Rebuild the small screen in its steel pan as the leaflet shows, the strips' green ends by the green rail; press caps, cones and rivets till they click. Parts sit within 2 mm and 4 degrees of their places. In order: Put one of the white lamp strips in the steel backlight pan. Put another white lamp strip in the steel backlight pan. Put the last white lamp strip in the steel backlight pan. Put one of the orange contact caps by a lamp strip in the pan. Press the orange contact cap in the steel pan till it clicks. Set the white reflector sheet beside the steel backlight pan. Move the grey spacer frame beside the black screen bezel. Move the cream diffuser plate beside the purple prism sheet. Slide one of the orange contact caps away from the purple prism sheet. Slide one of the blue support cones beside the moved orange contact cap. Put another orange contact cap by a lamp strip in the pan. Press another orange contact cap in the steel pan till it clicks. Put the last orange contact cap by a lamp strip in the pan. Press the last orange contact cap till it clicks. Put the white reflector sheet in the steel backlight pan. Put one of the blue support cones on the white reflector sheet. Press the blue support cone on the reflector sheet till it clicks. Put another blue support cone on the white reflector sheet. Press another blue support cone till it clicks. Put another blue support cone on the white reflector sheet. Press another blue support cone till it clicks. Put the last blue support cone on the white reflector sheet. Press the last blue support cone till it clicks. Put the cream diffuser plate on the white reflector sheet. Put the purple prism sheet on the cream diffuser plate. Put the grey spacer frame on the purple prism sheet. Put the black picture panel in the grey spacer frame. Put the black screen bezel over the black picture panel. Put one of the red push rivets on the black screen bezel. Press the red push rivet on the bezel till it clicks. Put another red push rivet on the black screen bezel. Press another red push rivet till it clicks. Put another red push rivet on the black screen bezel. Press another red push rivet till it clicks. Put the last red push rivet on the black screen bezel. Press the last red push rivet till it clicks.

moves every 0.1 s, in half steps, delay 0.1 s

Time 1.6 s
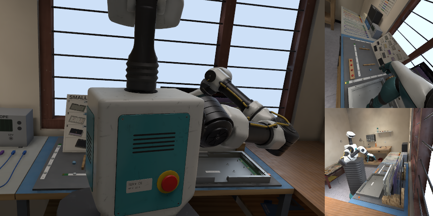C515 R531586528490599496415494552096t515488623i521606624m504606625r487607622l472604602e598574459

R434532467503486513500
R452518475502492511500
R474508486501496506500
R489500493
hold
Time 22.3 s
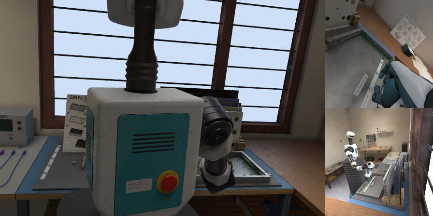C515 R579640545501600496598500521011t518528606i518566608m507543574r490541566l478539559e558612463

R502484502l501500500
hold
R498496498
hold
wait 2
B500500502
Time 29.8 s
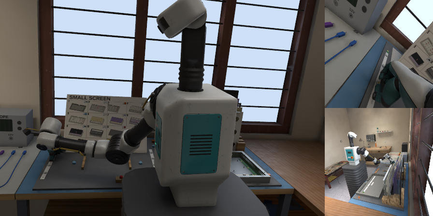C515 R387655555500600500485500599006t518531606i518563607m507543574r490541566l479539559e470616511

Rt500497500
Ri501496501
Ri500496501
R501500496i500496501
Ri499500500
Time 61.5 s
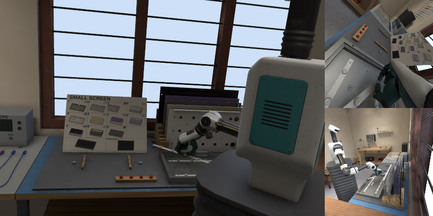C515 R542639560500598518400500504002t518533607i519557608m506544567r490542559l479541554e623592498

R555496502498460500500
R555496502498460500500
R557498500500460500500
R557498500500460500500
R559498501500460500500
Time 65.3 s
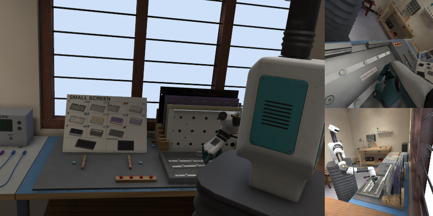C515 R573650561496599514420505440002t517533607i519557608m506544568r490542560l478540555e634576508

R498510498
R498508498
R500504498
hold
hold
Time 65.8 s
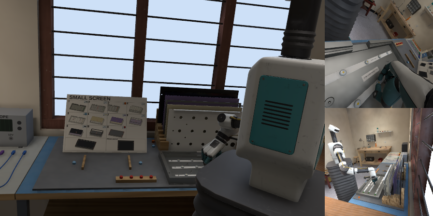C515 R573653561497599513420505440002t517534607i519558608m506544568r490542560l478540555e632578508

hold
R500494500t501504498
R500488500498500498500m500500499r500500499l501501499
R500488500495500497500
R500492500493500496500i500496498
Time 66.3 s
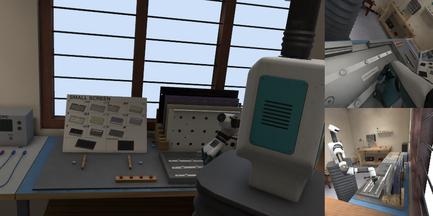C515 R573652561497599513420505440002t517534606i519558608m506544567r490542560l478540555e632578508

R500496500493500496500t501503499
R498496500493500496500t501502499i500497499
Rm500500501l500499501
Ri501496498r500500501
R500496498
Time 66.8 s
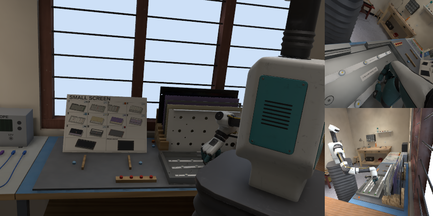C515 R573652561500600507420504440002t518534606i518558608m506544567r490542560l479541554e627579509

hold
hold
R500496498498502498500
R500498498497502497500
R500498498495500497500
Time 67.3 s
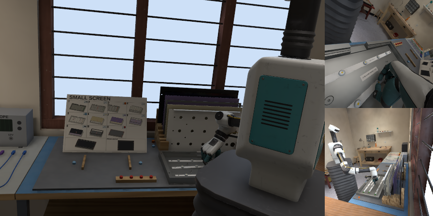C515 R573652561500600506420504440002t518534606i519558608m506544567r490542560l479540555e627579509

R500496498494500499500
R500496498
R502498498496502499500
R502500498
R502502498500500502500
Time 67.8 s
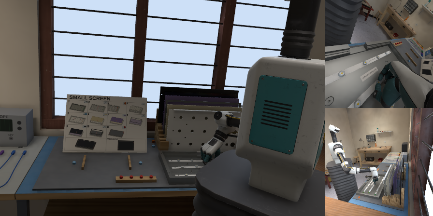C515 R573652561502600502419503441002t518534606i519558608m506544567r490542560l479540555e624580509

R503504497499500504500
R503502497499500504500
R501500496r500500499
Rt500503499m500500499l500501499
hold
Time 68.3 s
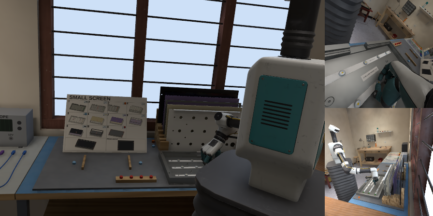C515 R573653561500600501419500441002t518534606i519558608m506544568r490542560l479540555e623581509

hold
hold
R500494498
R500492498498500498500
hold
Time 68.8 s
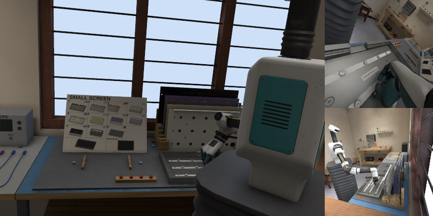C515 R573653561500600501419500441002t518534606i519558609m506544567r490542560l478541554e623581509

R498494498498500498500
R500496498t500502499
R500500498498500502500
R500502498499500504500m500500501
R500502498499500504500l501499501
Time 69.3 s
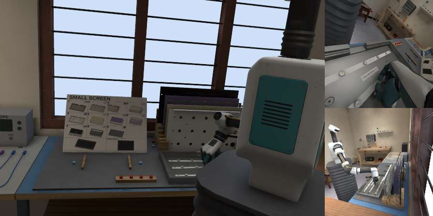C515 R573653561501600499419500441002t518534607i519558609m506544567r490542560l478541554e622581510

Rt500502499r500500501
hold
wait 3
Rt500501500i500498499
Rt500501500i500499500
Rt500498500i500502500
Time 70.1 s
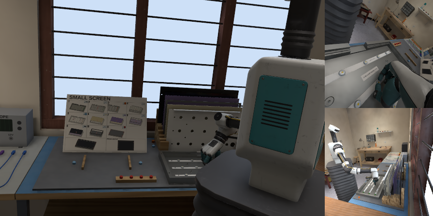C515 R573654561499600499419499441002t518534607i518558608m506544567r490541561l479540555e621581510

Rt500495500i500505500
Rt500493500i499509499m500500502r500500501l500500501
Rt500495500i499507499m500500504r500500502l500500502
Ri499503500m500500505
Rm500500504r500500502l500500502
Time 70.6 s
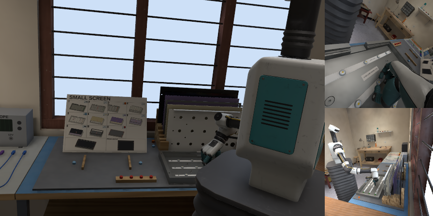C515 R573654561499600499419499441012t518528607i518566608m506543569r490541561l479540556e621581510

Rr500500502l500500502
Rm500500502
R500492498r500500502l500500501
R500482498l500500501
R509470496500494500500r500499501
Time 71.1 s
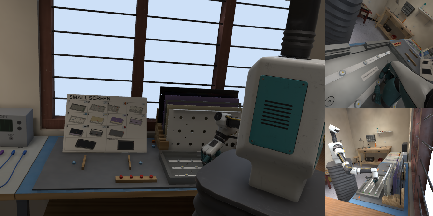C515 R573653561499600499419499441012t518527607i517566608m506543574r490541565l478540559e622581510

R524458493500488500500
R545448492500478500500r500499501l501499501
R566438488500470500500
R577434486500464500500
R579436487500462500500
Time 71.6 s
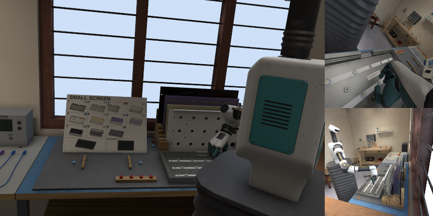C515 R583642560499600499430499428012t518527607i517566608m506543574r490540566l479539560e631572512

R569444487500466500500
R552456489500476500500
R530472492500486500500
hold
R503494497498498500500
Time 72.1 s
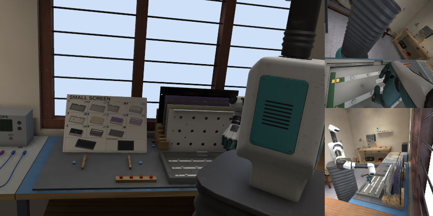C515 R597632558499600500448499415012t518527607i517566608m506543574r490540566l479539560e641555516

hold
hold
hold
Rt500498504i500504505m500500504
Rt500488514i500516515m499504521
Rt499474517i502530516m498525542
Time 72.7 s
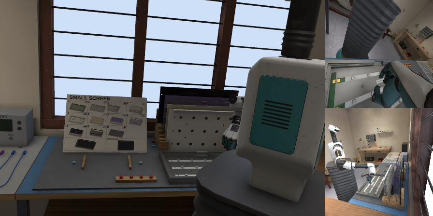C515 R597631558499600499448499415013t518527607i517567610m506543575r490540566l479539560e641555516

Rt498467511i505531509m499549543
Rt499473503i506521501m500557527
Rt498486499i505509499m502536508
Rt499494499m502518500
Ri501501500
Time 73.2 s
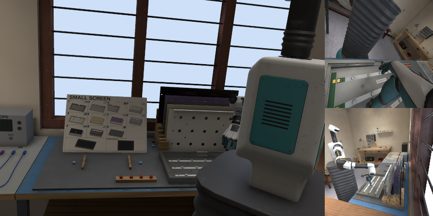C515 R597631558499600499448499415096t516490624i523605625m505600626r490540566l479539560e641555516

Rm500504500
hold
Rt500505501i500493501m500493500
Rt500512501i500485501m500488500
Rt500514501i500486500m500488500
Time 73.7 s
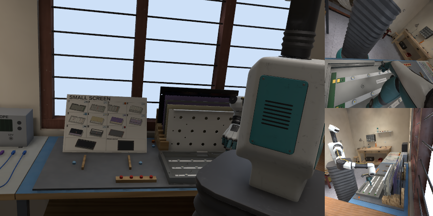C515 R597631558499600499448499415096t515491624i524601625m506602625r490540566l479539560e641555516

Rt500513500i500489500m500488500
Rt499512500i500488500m500488500
Rt500513500i500487500m500488500
Rt500513500i500488500m500488500
Rt500511500i500488500m500488500
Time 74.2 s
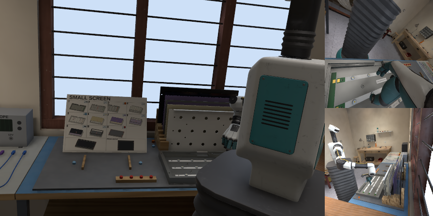C515 R597631558499600499448499415054t515512624i524579625m506582625r490540566l479539560e641555516

Rt500510500i500490500m500488500
Rt500509500i500495500m500493500
Rt500503500i500497500m500495500
Rt500503500m500497500
Ri500498500m500499500l500500499
Rt500505499i500496499m500498499r500500497l500500498
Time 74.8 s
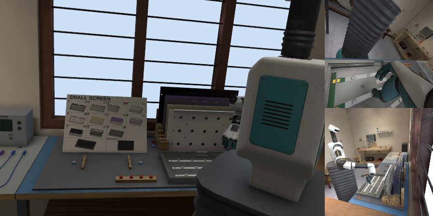C515 R597631558499600499448499415029t515524624i524568625m506569625r490540566l479539560e641555516

Rt500502500i500499500m500499500r499500500l500500499
Ri500501500l500500501
Rl500500501
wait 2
R513500495500494500500
R530506494500486500500
R549510490502476500500
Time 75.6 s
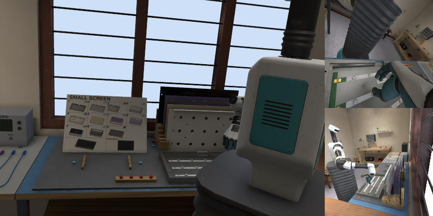C515 R599632558499600499450499413025t515527624i524567625m506567625r490540566l479539560e641555516

R562514487502470500500
R573514485500466498500
R577516486500464498500
R577516486500464500500
R577516486500464500500
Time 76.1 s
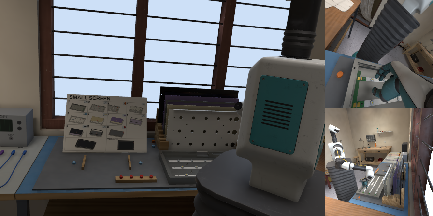C515 R616637556499600500476499403025t515527624i524567625m506567625r490540566l479539560e643553515

R575516486500464498500
R575516486502462498500
R573516485502464498500
R569516487500468498500
R552518489500476498500
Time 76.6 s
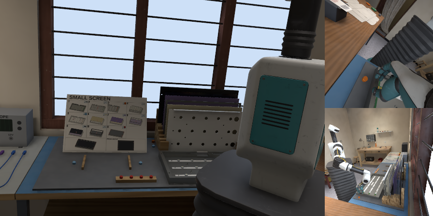C515 R633642553499600500504500400025t515527624i524567625m506567625r490540566l479539560e646550514

R535520491500484500500
R516514493500492500500
hold
hold
hold
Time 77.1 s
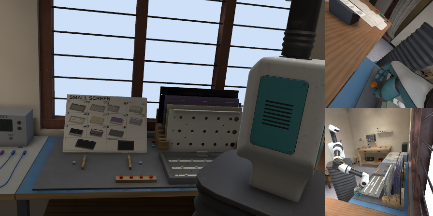C515 R641646552499600500517500401025t515527624i524567625m506567625r490540566l479539560e648554512

hold
hold
hold
R497494497
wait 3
R499504496
R499514496
R499518496
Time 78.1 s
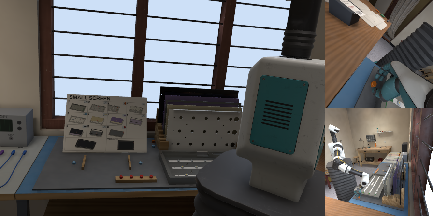C515 R641646552500600500517500401025t515527624i524567625m506567625r490540566l479539560e647554512

R499516496
hold
R497500497
hold
Rt500505500i500495500m500495500
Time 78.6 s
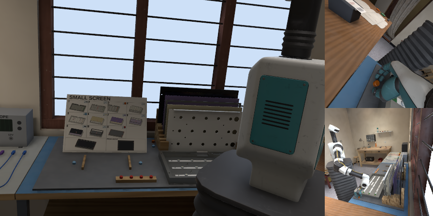C515 R641650552500600500517500401025t515527624i524567625m506567625r490540566l479539560e646561510

hold
Rt500505500i500495500m500495500
Rt500505500i500495500m500495500
Rt500505500i500495500m500495500
Rt500500499i500499500m500495500
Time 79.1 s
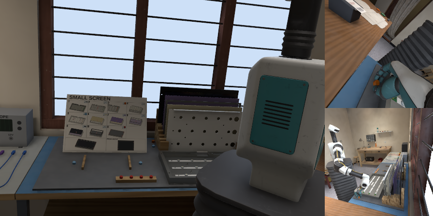C515 R641651552500600500517500401013t515532625i524561626m506561625r490540566l479539560e646561510

Rt500505498i499497499m500498499
Rt501514495i499494497m500495497r500501498l500501498
Rt502521493i498491497m500493496r501500497l501500497
Rl501500497
Ri498491497r500500497l501501497
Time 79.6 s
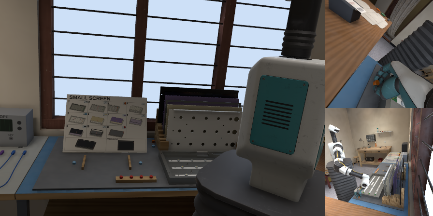C515 R641651552500600500517500401010t515534624i524560625m506558625r490541565l478539559e646561510

Ri498489496m499492496r500500497l501500497
Rt501514496i498490497m499494497r500500497l500500498
Rt501513496i498491497r500500497l500500498
Rl500500498
R499492496r500501497l500501498
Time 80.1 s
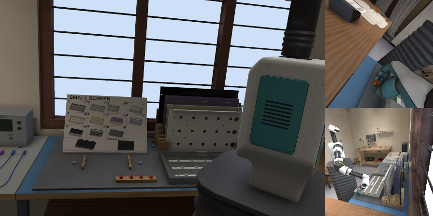C515 R641651552500600500517500401009t515535624i524560626m506558625r491540560l479540554e646561510

R499482496
R496468499
R483454504500504500500m500495498r499501499l500501499
R467446509500512500500
R444452510500520500500
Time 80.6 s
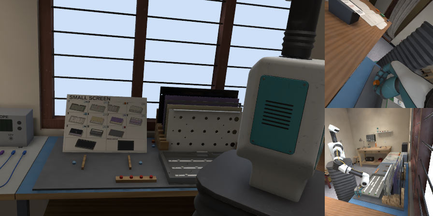C515 R640646553500600500516500401009t515535624i524560626m506558625r490541557l479541552e647554512

R427466504500526500500r500501499l500501499
R421494487500528500500t501515495m500494497
R426516471500526500500r500501499
R447530472500518500500t501516494i499490496
R467528482500510500500r500501500
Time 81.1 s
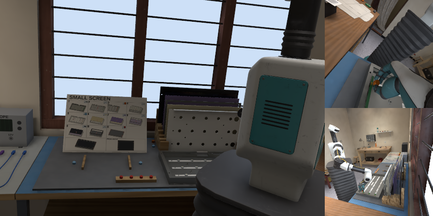C515 R624642552500600500496500400009t515535624i524560626m506558625r490542556l478542551e646553513

R486518491
hold
hold
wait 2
R498498498
hold
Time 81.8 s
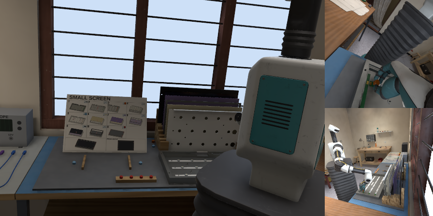C515 R619646550500600500491500400008t515535624i525559625m506558625r490543556l478542551e645559511

R498502498
R498504498
R498506498
R498506498
hold
